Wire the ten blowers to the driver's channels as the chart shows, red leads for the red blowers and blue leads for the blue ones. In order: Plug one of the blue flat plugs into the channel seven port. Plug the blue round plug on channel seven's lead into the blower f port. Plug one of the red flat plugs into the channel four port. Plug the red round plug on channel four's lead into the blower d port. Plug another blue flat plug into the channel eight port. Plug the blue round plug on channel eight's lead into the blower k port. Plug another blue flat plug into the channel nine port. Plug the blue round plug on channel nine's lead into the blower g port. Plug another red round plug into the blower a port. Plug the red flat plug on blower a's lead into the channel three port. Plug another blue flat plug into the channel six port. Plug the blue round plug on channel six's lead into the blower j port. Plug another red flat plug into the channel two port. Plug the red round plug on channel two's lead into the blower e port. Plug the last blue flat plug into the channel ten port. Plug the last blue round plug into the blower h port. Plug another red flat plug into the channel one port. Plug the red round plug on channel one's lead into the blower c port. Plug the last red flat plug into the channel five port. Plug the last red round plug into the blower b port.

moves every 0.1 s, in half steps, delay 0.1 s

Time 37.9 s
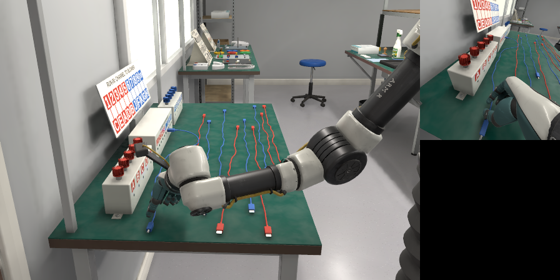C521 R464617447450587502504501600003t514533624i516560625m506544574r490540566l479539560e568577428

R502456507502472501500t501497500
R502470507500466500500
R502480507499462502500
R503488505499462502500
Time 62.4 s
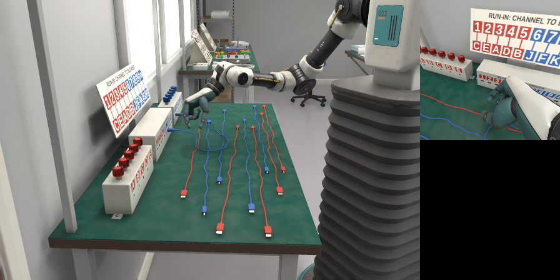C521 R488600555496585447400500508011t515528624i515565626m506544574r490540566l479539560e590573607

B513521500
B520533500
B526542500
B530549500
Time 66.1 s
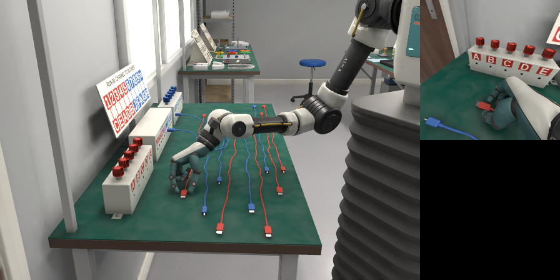C521 R482623480496585447400500507011t515528624i515565626m506544574r490540566l479539560e587583524

hold
Ri500494500
Rt500505500i501494500
Rt500505500i501494500
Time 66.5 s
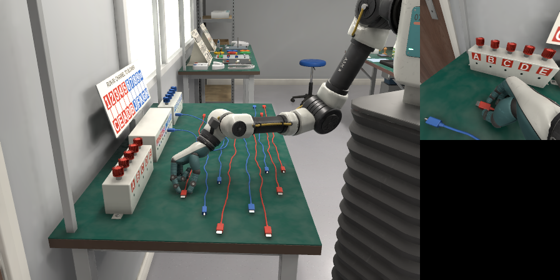C521 R482623480496585447400500507006t515531625i515560626m506544574r490540566l479539560e587583524

Rt500503499i501496499
Rt500508497i501492496m500500498r500500499l500500499
Rt500513495i502487494m500500497r500500497l501500497
Rt500514495m500500497
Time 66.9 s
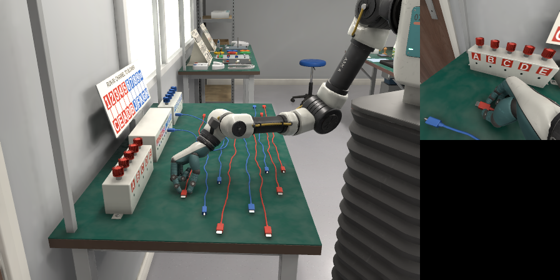C521 R482623480497585447400500507005t516531625i516558625m506544573r490540565l479539559e587583524

Rt500513496i501490497m500500497r500500497
Rt500508498i501495499m500500497r500500497l501500497
Rt500507499m500500497
Rm500500497r499500497
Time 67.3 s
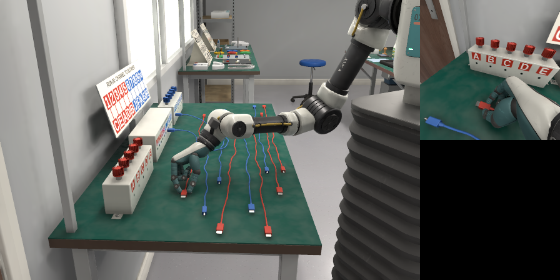C521 R482623480497585447400500507004t516532624i516558625m507544570r491540561l480539556e587583524

R501496498t500508498i501492498m500500497l500501498
R501490498t501512496i502488496m500500497r500501498
R501478498t500510497i501489497m500500497r500501498l500501498
R500458500m500500497r500501498l500501498
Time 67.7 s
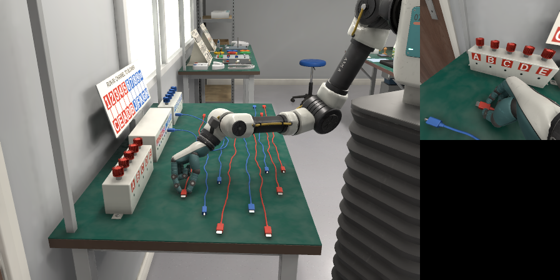C521 R482622480497585447400500507004t516532624i516559626m507544566r490541559l479540553e587583524

R501442506502504501500
R501436527502514501500t501510497i502489496m500501498r500501498l500501499
R500442547500526500500
R500456560500534500500
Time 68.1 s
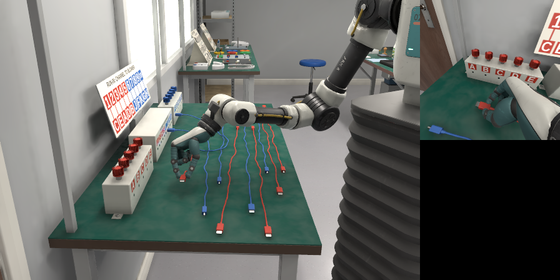C521 R482611484492585448401500514004t515532624i516558626m507545563r490541557l479541551e587582528

R500470565499538502500r499502499
R500484565500538500500t501512497
R497492566500536500500t501514496i502487495
R497494566502538501500t501512497i501489496
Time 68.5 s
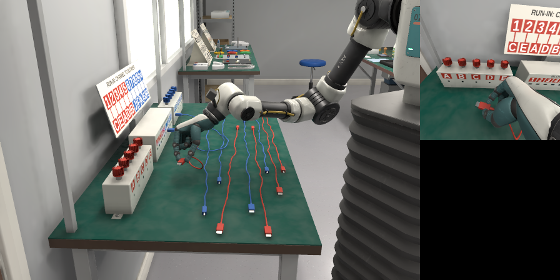C521 R481606499479585452408500540004t515532624i516558626m507545563r490543556l478541551e590580537

R497496566502538501500t501510497i501490496
R499496564500538500500t501511497i502489496
R497498566500538500500t501510497i501490497
R497498566502538501500
